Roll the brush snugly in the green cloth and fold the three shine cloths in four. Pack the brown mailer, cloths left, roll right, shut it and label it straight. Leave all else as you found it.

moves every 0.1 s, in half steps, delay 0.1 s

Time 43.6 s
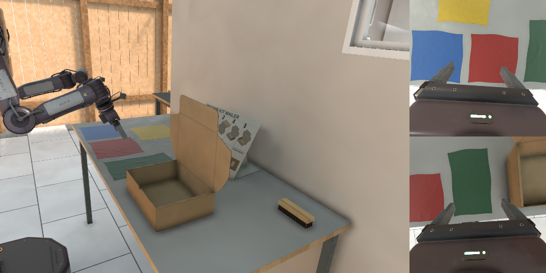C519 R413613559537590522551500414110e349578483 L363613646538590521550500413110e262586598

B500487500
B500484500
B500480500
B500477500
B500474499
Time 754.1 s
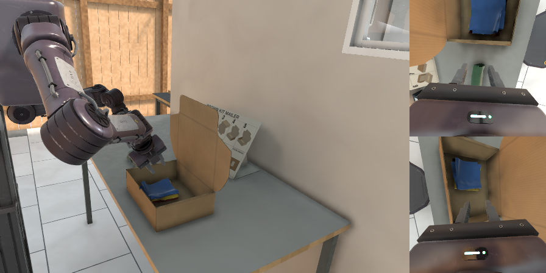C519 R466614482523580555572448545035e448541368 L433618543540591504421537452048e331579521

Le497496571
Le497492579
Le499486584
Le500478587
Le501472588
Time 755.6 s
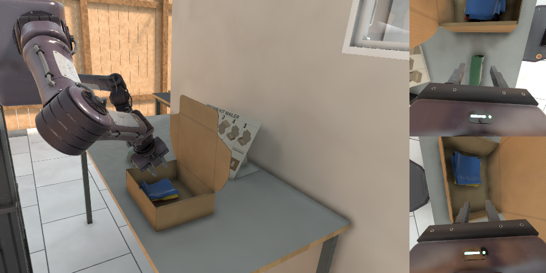C519 R470614476523580555572448545035e449534364 L429625558528596495415522451066e336557574

R515500469 L486534561503500523505e545490523
R515500469 L488536558505500524500e552480529
R513498473 L491538557504500521505e552478527
R512498475 L494538552505500519500e549484518
R509498475 L495536545505500516503e546498507
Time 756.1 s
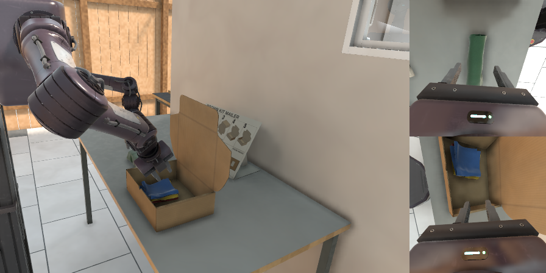C519 R474614468523580555572448545035e449525361 L427635575508600499412506452076e349553580

R508498477 L495532538504500514500
R504500484 L497522526503500511500
R501500494 L499508511
hold
R498498499
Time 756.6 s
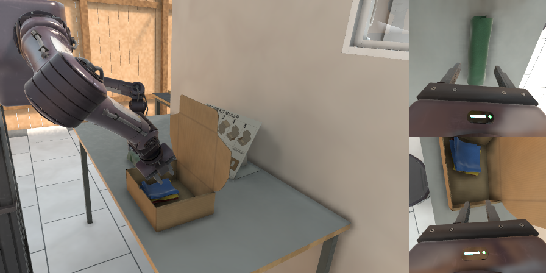C519 R476614465523580555572448545035e449522360 L427640580500600500412500452079e355554580

hold
L498504499
L499516497
L500526496
L500532496
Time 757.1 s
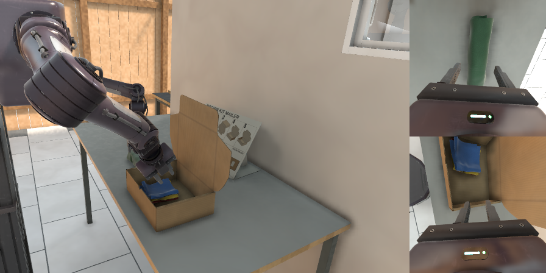C519 R476614465523580555572448545035e449522360 L427644580500600500412500452079e355555579

L499536493
L497538494500498500500
L497538496500498500497
L497536498
L497532498
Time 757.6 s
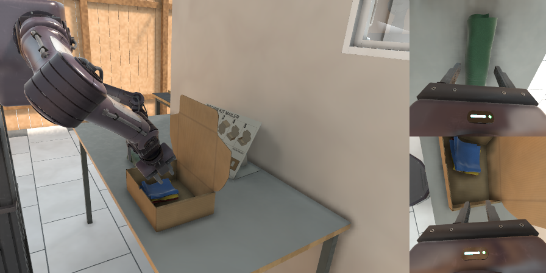C519 R476614465523580555572448545035e449522360 L427654579500600500412500452077e357558576

L497528498
L497520498
hold
hold
hold
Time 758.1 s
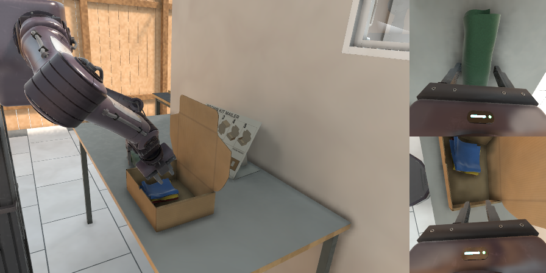C519 R476614465523580555572448545035e449522360 L427659579500600500412500452076e358559575

L497498501500500500494
hold
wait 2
L498500499500500500494
hold
L498498499501500498496
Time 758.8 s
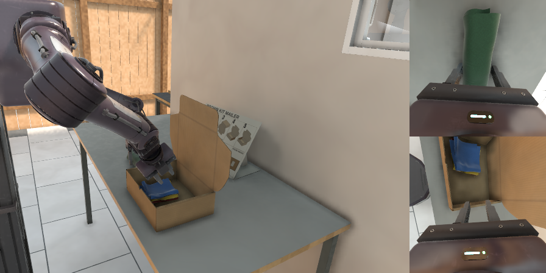C519 R476614465523580555572448545035e449522360 L427659579500600500412500452064e358559575

hold
L498498499500500500494
L498500499
L498500499500500500494
hold
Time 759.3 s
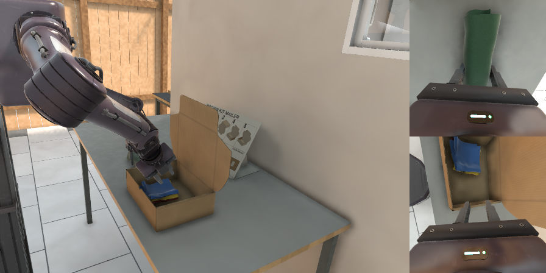C519 R476614465523580555572448545035e449522360 L427659579500600500412500452049e357559575

L498498499500500500494
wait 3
L497500501500500500494
hold
L498498499
hold
hold
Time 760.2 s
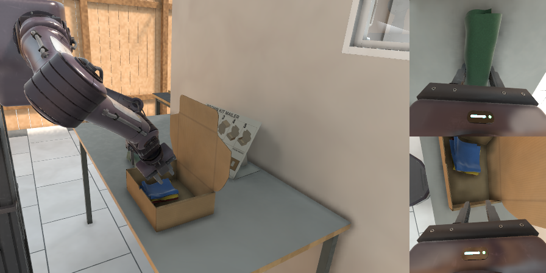C519 R476614465523580555572448545035e449522360 L427659579500600500412500452047e357559575

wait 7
L498490499
L498482499
L497476501
L498472499498500499500
L498468499
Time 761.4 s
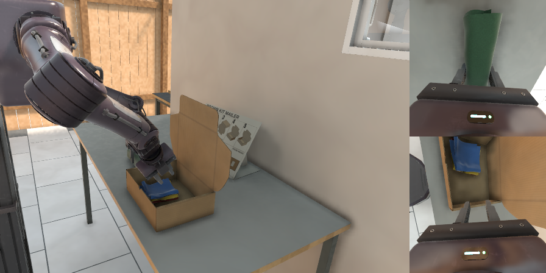C519 R476614465523580555572448545035e449522360 L427655579500600500412500452047e356558576

L498466499
L498466499
L498466499
L498468499
L497470501
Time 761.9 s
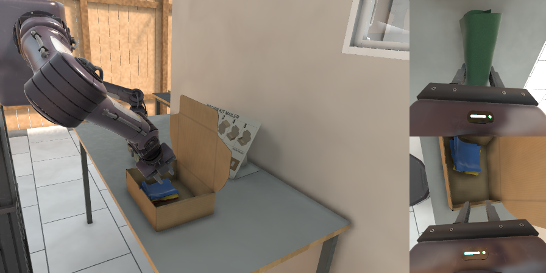C519 R476614465523580555572448545035e449522360 L427646579500600500412500452047e355556579

L498474499
L498480499
L498488499
hold
hold
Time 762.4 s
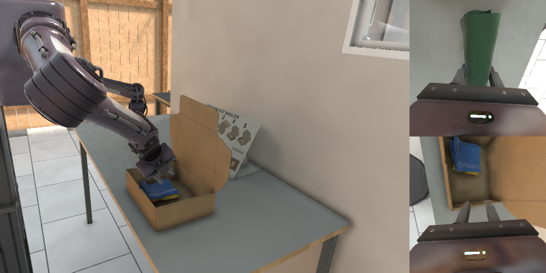C519 R476614465523580555572448545035e449522360 L427641579500600500412500452047e355555579

hold
hold
hold
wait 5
L498480495500496500500e502490508
L498462487500492500500e503478515
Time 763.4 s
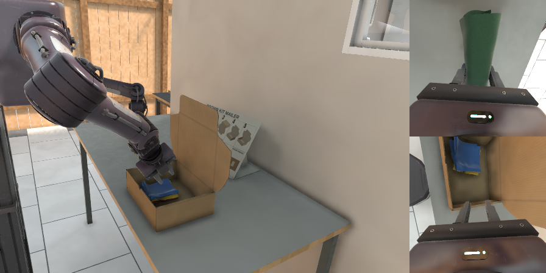C519 R476614465523580555572448545035e449522360 L427640578500600500413500451047e355554580

L500454484500490500500e505474519
L499454481500488500500e506474517
L499454481500486500500e509476517
L499458481500486500500e510476515
L500468479500486500500e512482511
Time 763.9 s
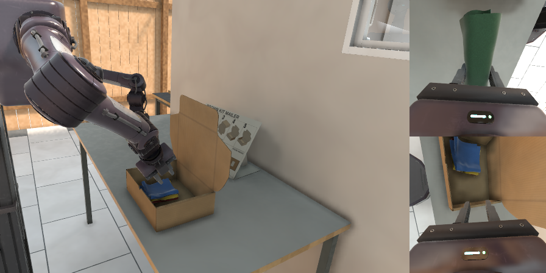C519 R476614465523580555572448545035e449522360 L427628574500600500419500441047e355547585

L502476476500482500500e516484509
L503482474500480500500e518484508
L503484474500478500500e518484508
L504484472498476499500e519486506
L505486471498474499500e520488505
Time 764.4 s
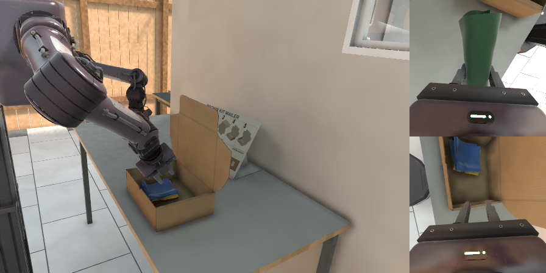C519 R476614465523580555572448545035e449522360 L428623568500600500431500428047e358543587

L507488467500474500500e526490503
L508488465500474500500e529490502
L508488465500472500500e527490501
L508490465500472500500e528492499
L508492465500472500500e529494498
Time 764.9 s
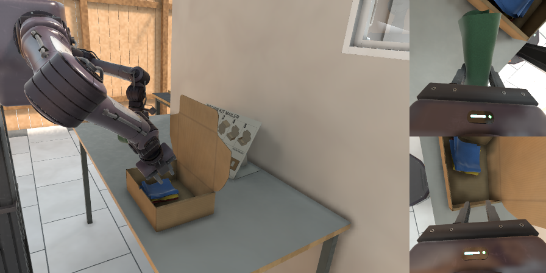C519 R476614465523580555572448545035e449522360 L431620558500600500454500411047e366539588

L509492464500472500500e531494497
L510494466498472499500e531496494
L510496469498472499500e531496494
L510496469500472500500e532492495
L511496472500472500500e533490493
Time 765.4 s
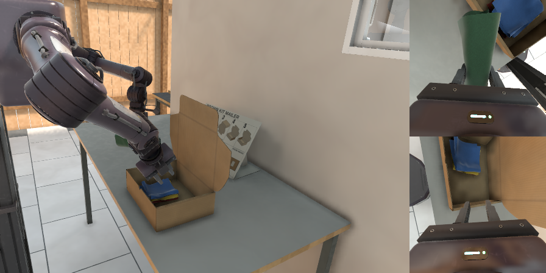C519 R476614465523580555572448545035e449522360 L434619549500600500479500402047e373538587

L510498474500470500500e532488495
L510500474500472500500e532488495
L512498475498472499500e531488494
L511496476498472499500e529486493
L508498477500474500500e532484493
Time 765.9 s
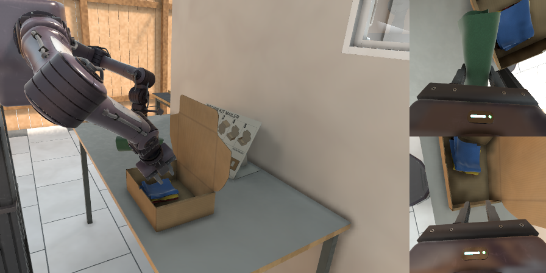C519 R476614465523580555572448545035e449522360 L438619542500600500507500400047e381534586

L508498477500476500500e533484491
L508498477500476500500e530484492
L507498479500476500500e530484492
L508498482500476500500e527482492
L507498483500478500500e524482493
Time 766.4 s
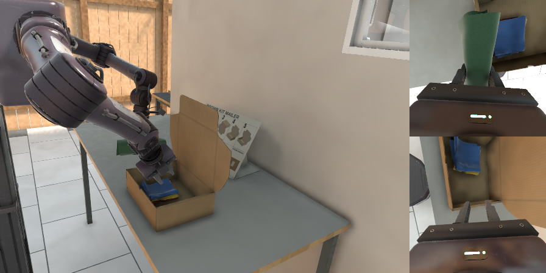C519 R476614465523580555572448545035e449522360 L441619536500600500530500405047e389530584

L507498483498480499500e525480491
L506498485500480500500e522482494
L506496485500480500500e519492490
L503498486500482500500e515500490
L503500486500484500500
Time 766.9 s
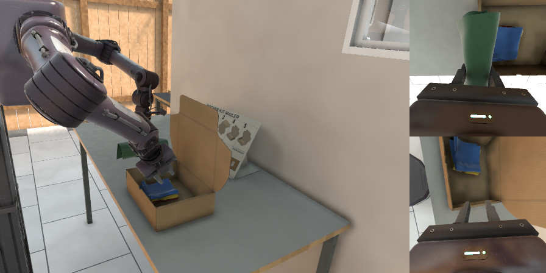C519 R476614465523580555572448545035e449522360 L443619531500600500547500412047e395526581

L503500490501486498500
L501498494499492497500
hold
L497498501500500500500
hold
hold
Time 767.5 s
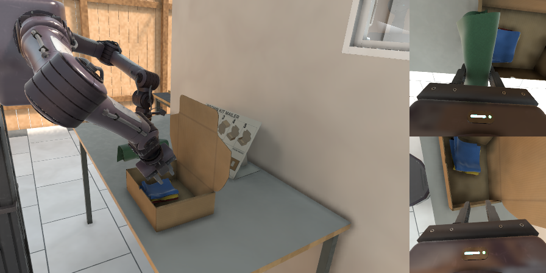C519 R476614465523580555572448545035e449522360 L444619530500600500553500415047e396527580

hold
B500499500
B500498500
B500496500
B501495500
B501494500
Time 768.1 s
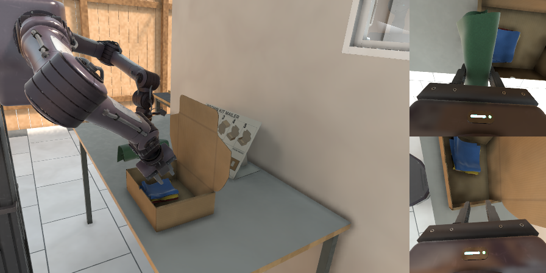C519 R476614464523580555572448545035e450522359 L445619529500600500553500415047e397527579

B501493500
L497498501 B501491500
B501490500
B501490500
B501491500
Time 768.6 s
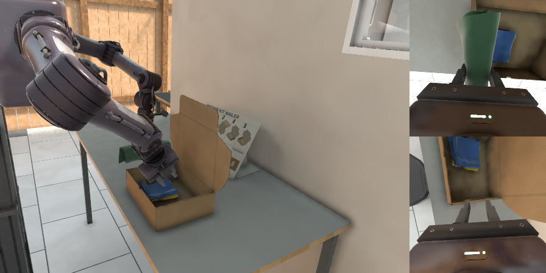C519 R479614460523580555572448545035e453522355 L448619525500600500553500415047e399527575

B501490500
B501490500
B501491500
B501492500
B501492500
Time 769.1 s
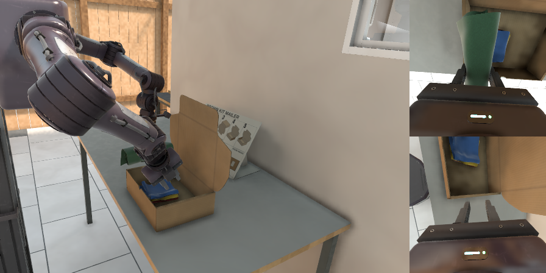C519 R482614456523580555572448545035e456522351 L451619521500600500553500415047e402527571

B500493500
B500495500
B500497500
hold
B500499500
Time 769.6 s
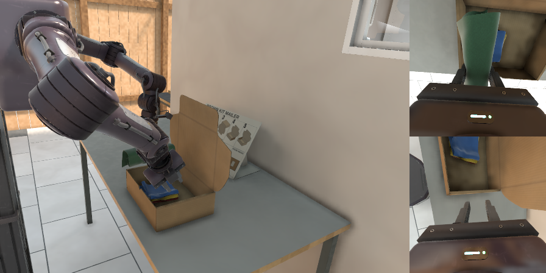C519 R484614453523580555572448545035e457522349 L452619518500600500553500415047e404527569

B500499500
B501497500
B501495500
B501494500
B500493500
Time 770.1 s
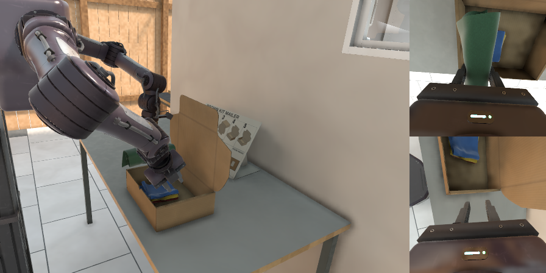C519 R485614453523580555572448545035e458522347 L453619517500600500553500415047e405527567

B501492500
B501491500
B501491500
L497498501 B501490500
B501490500
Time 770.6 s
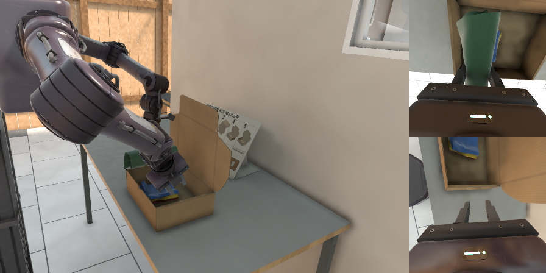C519 R487614449523580555572448545035e461522343 L456619513500600500553500415047e408527563

B501490500
B501491500
B501491500
B501492500
B501493500
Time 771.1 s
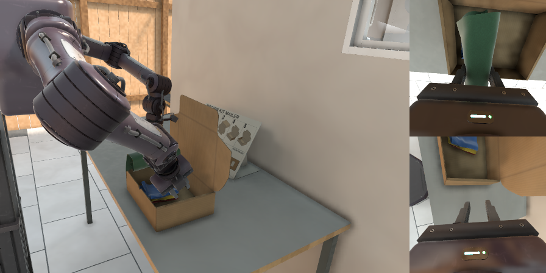C519 R491614444523580555572448545035e464522339 L459619509500600500553500415047e411527559

B500495500
B500496500
hold
B500499500
B500499500
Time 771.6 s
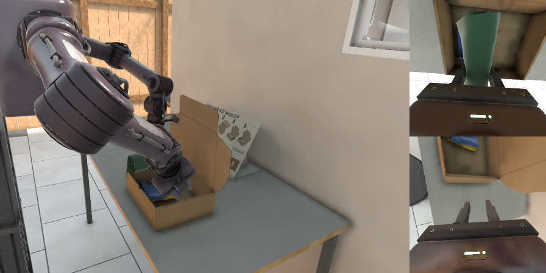C519 R492614442523580555572448545035e465522338 L460619507500600500553500415047e412527558

B500497500
B501496500
B501495500
B501493500
B500492500
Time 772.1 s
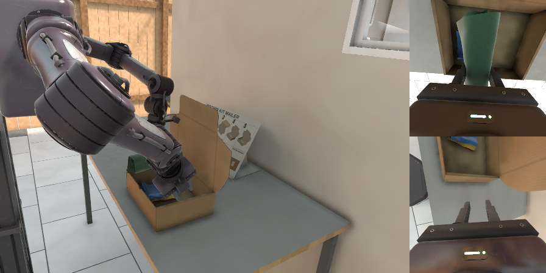C519 R493614441523580555572448545035e466522336 L461619505500600500553500415047e413527556

B501491500
B501490500
B501490500
B501490500
B501490500
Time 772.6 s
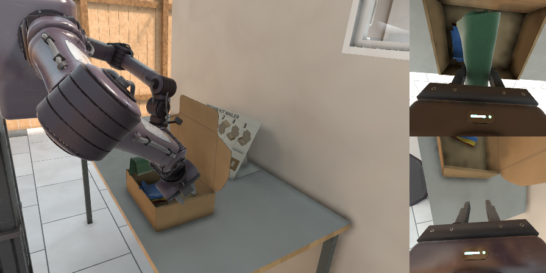C519 R496614436523580555572448545035e469522331 L464619501500600500553500415047e416527551

B501491500
B501492500
B501492500
B501493500
B500495500
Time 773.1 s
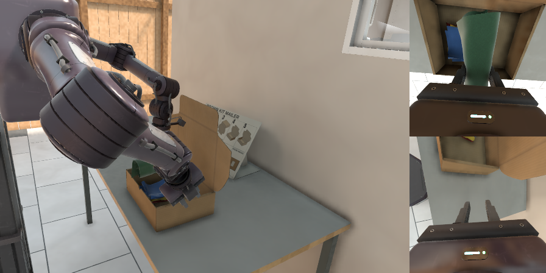C519 R499614433523580555572448545035e472522327 L467619497500600500553500415047e419527548

B500496500
hold
B500499500
B500499500
B500497500
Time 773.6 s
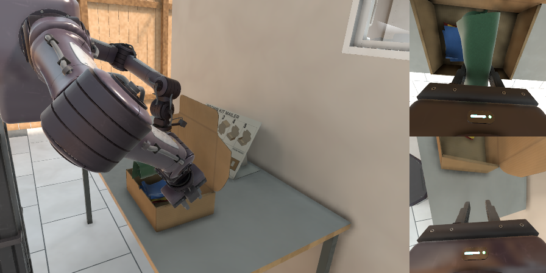C519 R499614431523580555572448545035e473522326 L468619496500600500553500415047e419527547

B501496500
B501494500
B501493500
B501492500
B501491500
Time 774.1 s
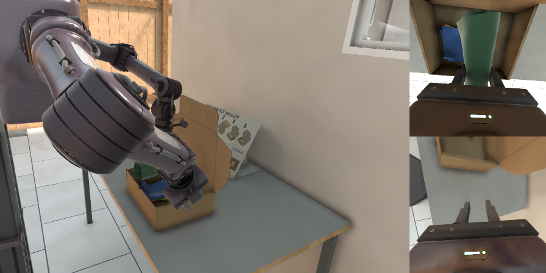C519 R501614429523580555572448545035e475522324 L470619494500600500553500415047e421527544

B501490500
B501490500
B501490500
B501491500
B501491500
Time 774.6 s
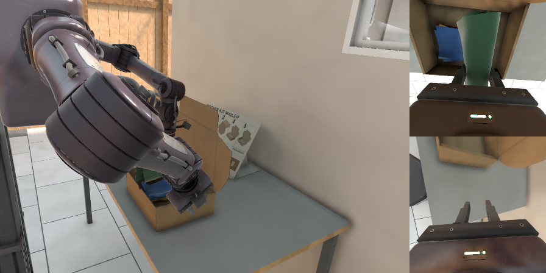C519 R505614424523580555572448545035e478522319 L473619489500600500553500415047e425527539

B501491500
B500492500
B500494500
B500495500
B501496500
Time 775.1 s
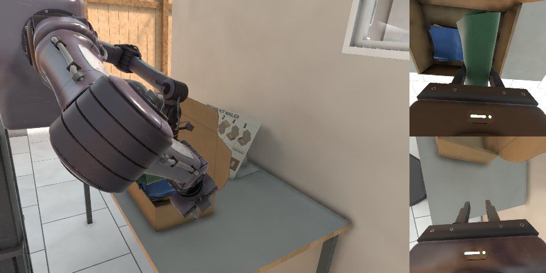C519 R507614421523580555572448545035e480522316 L475619485500600500553500415047e427527536

hold
B500499500
B500498500
B501495500
B501492500
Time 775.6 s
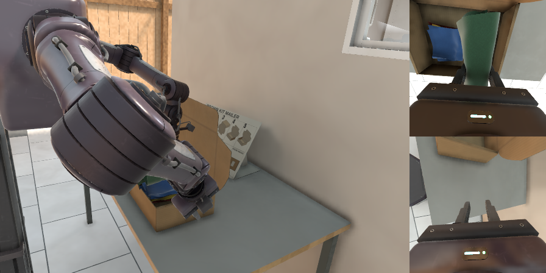C519 R507614420523580555572448545035e481522315 L476619485500600500553500415047e427527535

B501491500
B500493500
B500495500
hold
hold
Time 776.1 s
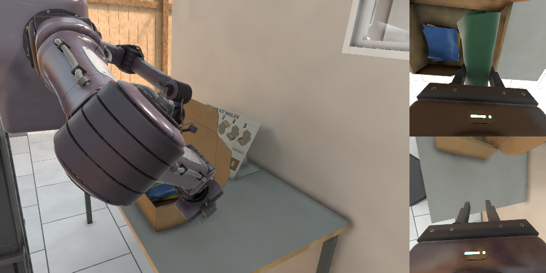C519 R510614416523580555572448545035e483522312 L478619481500600500553500415047e429527532

hold
hold
hold
hold
hold
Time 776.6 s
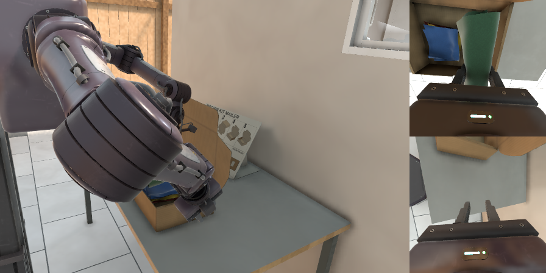C519 R510614417523580555572448545035e483522312 L478619482500600500553500415047e429527532

hold
hold
hold
hold
hold
